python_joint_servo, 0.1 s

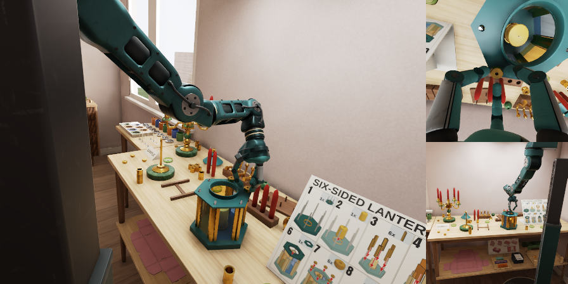R joints 59 41 48 -37 -102 -75, 276 -453 183, 1 1 -100, 98 20 2, 32, tips 0 -24 152, 21 12 152, -21 12 152. Torso joints 832. Base. Camera -343 -199 544, 93 -18 -33, -16 -98 9
arm.servo_j([1.035, 0.719, 0.841, -0.652, -1.773, -1.308])
arm.gripper.move(0.032)
arm.move_thumb(0.000, -0.024, 0.152)
arm.move_index(0.021, 0.012, 0.152)
arm.move_middle(-0.021, 0.012, 0.152)
torso.move(0.832)
base.move(0.000, 0.000, 0.000)

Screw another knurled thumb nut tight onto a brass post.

arm.servo_j([1.021, 0.564, 1.123, -0.688, -1.560, -1.761])
arm.gripper.move(0.031)
arm.move_index(0.021, 0.012, 0.153)
